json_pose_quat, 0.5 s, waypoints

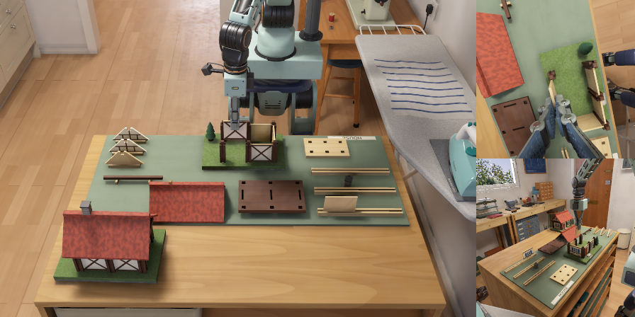R 456 -132 179, 0 -1 -100, -100 -1 0, 3. Base. Camera 1638 -92 1069, -75 -2 -66, -2 100 0
{"arm": {"position": [0.456, -0.132, 0.179], "rotation": [0.006, 0.712, -0.702, 0.004], "gripper": 0.003}, "base": [0.000, 0.000, 0.000]}

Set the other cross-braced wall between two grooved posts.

{"arm": {"position": [0.457, -0.131, 0.157], "rotation": [0.009, 0.712, -0.702, 0.000], "gripper": 0.000}}
